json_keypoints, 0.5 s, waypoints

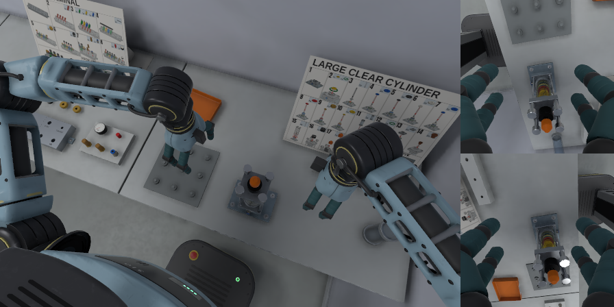R 423 -213 297, 0 0 -100, -100 7 0, 80, tips 19 -47 131, 19 49 132, -19 49 132, -19 -49 132. L 385 95 300, 0 0 -100, 100 -7 0, 80, tips 19 47 131, 19 -49 131, -19 -49 131, -19 49 131. Base. Camera 212 -122 886, 32 21 -93, 45 -89 -5
{"right": {"points": [423.4, -212.5, 417.4, 472.8, -215.8, 297.3, 373.4, -209.2, 297.6], "thumb": [18.6, -47.1, 131.5], "index": [18.6, 48.7, 131.6], "middle": [-18.6, 48.7, 131.6], "ring": [-18.6, -48.7, 131.6]}, "left": {"points": [384.4, 94.6, 420.2, 434.5, 91.5, 300.3, 335.1, 98.8, 300.1], "thumb": [18.6, 47.1, 131.4], "index": [18.6, -48.8, 131.4], "middle": [-18.6, -48.8, 131.4], "ring": [-18.6, 48.8, 131.5]}, "base": [0.0, 0.0, 0.000]}

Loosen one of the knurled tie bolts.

{"right": {"points": [429.4, -140.7, 401.4, 456.1, -154.7, 281.4, 402.9, -126.5, 281.4], "thumb": [18.6, -25.1, 131.0], "index": [18.6, 28.8, 131.1], "middle": [-18.6, 29.1, 131.1], "ring": [-18.6, -29.1, 131.1]}, "left": {"points": [380.3, 117.6, 408.5, 406.5, 103.1, 288.5, 354.6, 132.5, 288.4], "thumb": [18.6, 25.0, 131.4], "index": [18.6, -28.0, 131.5], "middle": [-18.6, -27.9, 131.5], "ring": [-18.6, 27.9, 131.5]}, "base": [-0.1, -0.1, 0.000]}
